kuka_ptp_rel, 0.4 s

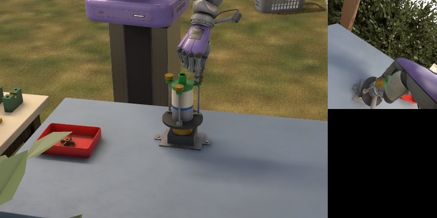R joints -49 90 93 -32 -70 61, 535 443 1000, 0 1 -100, 99 -10 0, 1, tips 12 32 122, 16 63 122, 7 33 70, -8 29 64, -17 31 56. Torso joints 702. Base. Camera 1735 777 1561, -83 -30 -47, -33 94 -2

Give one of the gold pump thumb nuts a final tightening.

PTP_REL {A1 -1.88, A2 -0.04, A3 31.3, A4 -4.20, A5 -11.59, A6 17.15}
GRIP(0.0)
